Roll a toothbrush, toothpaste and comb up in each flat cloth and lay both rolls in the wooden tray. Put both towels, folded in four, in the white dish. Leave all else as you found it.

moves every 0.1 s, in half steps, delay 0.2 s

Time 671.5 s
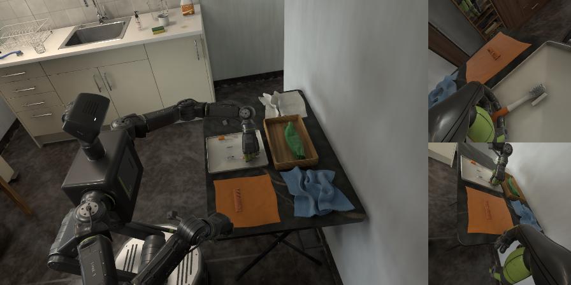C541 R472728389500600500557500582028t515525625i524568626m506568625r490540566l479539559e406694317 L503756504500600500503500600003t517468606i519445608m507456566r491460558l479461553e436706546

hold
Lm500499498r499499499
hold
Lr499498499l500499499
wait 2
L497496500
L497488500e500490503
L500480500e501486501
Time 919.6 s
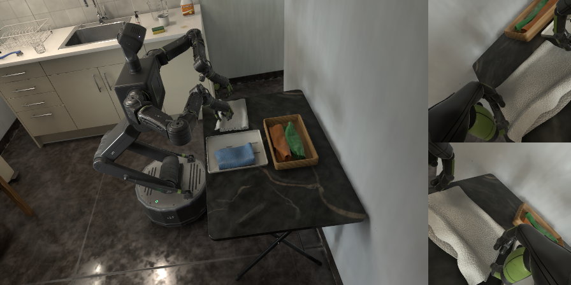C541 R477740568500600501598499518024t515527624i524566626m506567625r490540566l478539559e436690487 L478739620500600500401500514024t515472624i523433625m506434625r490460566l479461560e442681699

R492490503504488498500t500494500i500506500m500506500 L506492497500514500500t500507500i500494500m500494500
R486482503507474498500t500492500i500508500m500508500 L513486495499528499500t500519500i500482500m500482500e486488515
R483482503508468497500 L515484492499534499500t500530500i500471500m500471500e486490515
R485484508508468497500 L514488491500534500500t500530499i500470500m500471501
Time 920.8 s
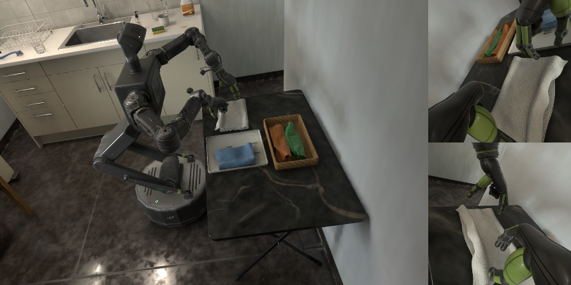C541 R471734573501599517572488568040t515520624i524574626m506575625r490540566l478539559e425690477 L486735614500600500428500569096t515513623i524395624m506394625r490460566l479461560e440680701

R493500519508472491500 L507502481500528500500
R494504521510472490500 L508502480500528500500
R494504524510472490500 L508504480500530500500
R494506524508472491500 L508506477500530500500
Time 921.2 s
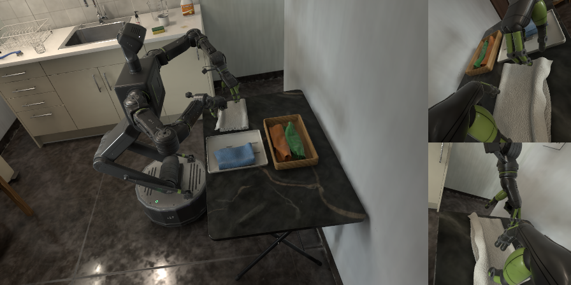C541 R470735577503597524555478581040t515520624i524574626m506575625r490540566l478539559e424693477 L488736610500600501445500583096t515513623i524395624m506394625r490460566l479461560e443682698

R494508527510472493500 L508510477500528500500
R494510530511472491500 L506510476500530500500
R495510531510472490500 L506510473500530500500
R495512531508472491500 L505512472500528500500
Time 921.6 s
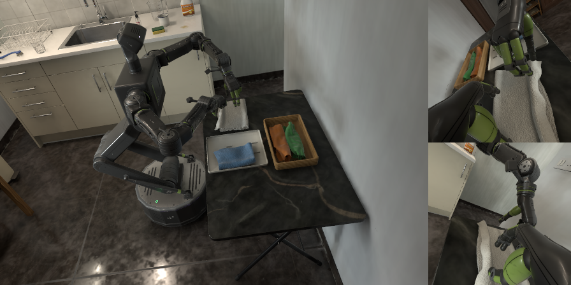C541 R469737584503595532535469589040t515520624i524574626m506575625r490540566l478539559e427697479 L490738604500600501465499594096t515513623i524395624m506394625r490460566l479461560e447686693

R495514534508472491500 L505514472500528500500
R497516535510472490500 L505516469500530500500
R498520537510472490500 L503516467499530499500e519516460
R497520535508474491500e522532529 L503518470500528500500
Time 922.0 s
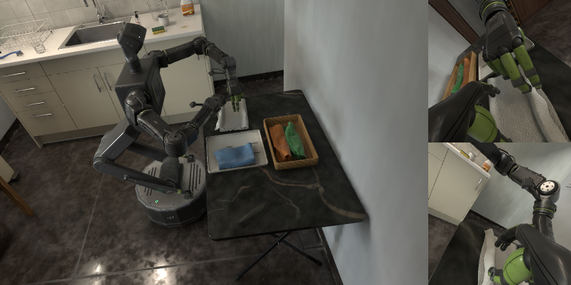C541 R469740591502592539513461591040t515520624i524574626m506575625r490540566l478539559e431704484 L492741597500600501487499599096t515513623i524395624m506394625r490460566l479461560e451691685

R498510523505484494500 L501510482500516500500
hold
R496500502500498500500
hold
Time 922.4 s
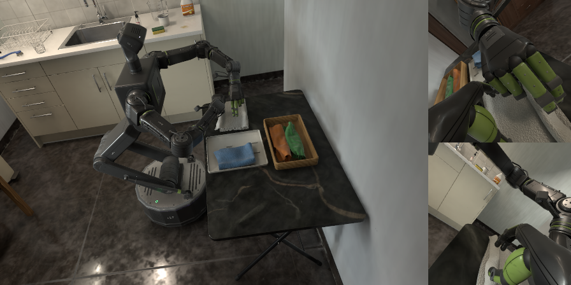C541 R469743596500590543500457590040t515520624i524574626m506575625r490540566l478539559e434708488 L492744593500600500500500600096t515513623i524395624m506394625r490460566l479461560e453692679

hold
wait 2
L500498503
hold
hold
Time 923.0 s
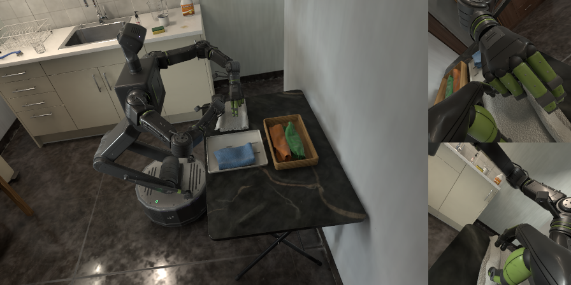C541 R468743596500590543500457590040t515520624i524574626m506575625r490540566l478539559e434708488 L492744593500600500500500600096t515513623i524395624m506394625r490460566l479461560e453692679

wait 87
R499500501
R497510500 L496510502497500500500
R494522500 L493522502
R494524503 L493524502497500500500
R496522502 L496520502496500499500
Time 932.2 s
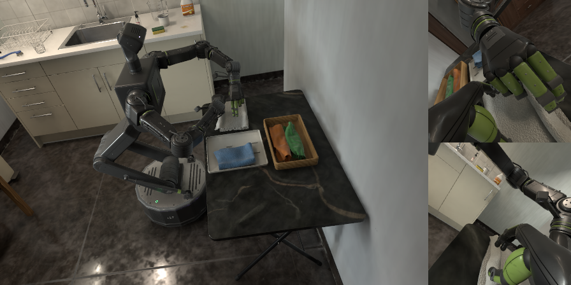C541 R468745596500590543500457590040t515520624i524574626m506575625r490540566l478539559e434710488 L492746593500600499500501600096t515513623i524395624m506394625r490460566l479461560e453694680

R497518500 L496516502
R499514501 L497512503
R501508501 L497508500
R501506501 L499506501
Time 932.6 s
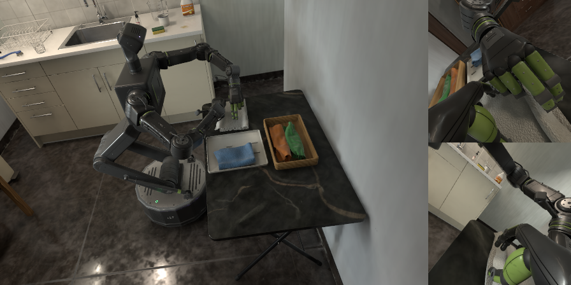C541 R468750596500590543500457590040t515520624i524574626m506575625r490540566l478539559e433712488 L492750593500600497500503600096t515513623i524395624m506394625r490460566l479461560e452697681

R500504500
hold
Rt500498500
hold
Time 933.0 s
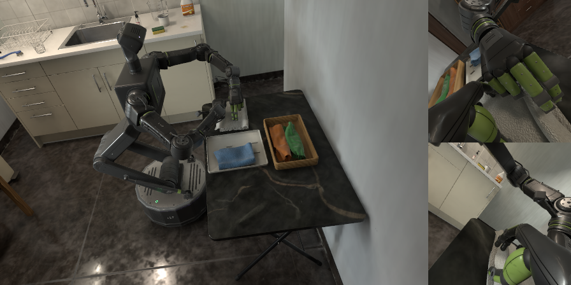C541 R468751596500590543500457590038t515521624i524574626m506575625r490540566l478539559e433713489 L492752593501600497500503600096t515513623i524395624m506393625r490460566l479461560e452698681

Lt501499500
Rt500497501
Rt500496501 Lm500501500
hold
Rt499496501
hold
Rt499495501
Rt499495500 Lt500498500
hold
